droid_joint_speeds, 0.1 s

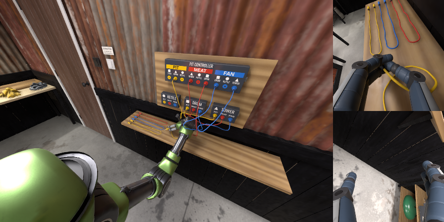R joints 6 -40 132 18 -63 27, 383 -245 737, 85 -24 -47, 23 -63 74, 126, tips 0 -75 146, 12 74 147, -12 74 147. L joints -7 33 86 -33 -82 142, 692 311 914, -1 80 -61, 93 -22 -30, 0, tips 0 -2 141, 12 0 143, -12 0 143. Torso joints 491. Base. Head 27 34. Camera 111 40 1515, 73 38 -57, 46 -89 0

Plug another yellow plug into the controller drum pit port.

[0.00, 0.00, 0.00, 0.00, 0.00, -0.01, 0.00, 0.000, 0.000, 0.000, 0.000, 0.000, 0.000, 0.000, 0.000, 0.000, -0.12, 0.02, -0.25, -0.09, 0.13, 0.22, 1.00, 0.000, 0.000, 0.000, 0.000, 0.000, 0.000, 0.000, 0.000, 0.000, 0.000, 0.000, 0.000, 0.00, 0.00, 0.00]
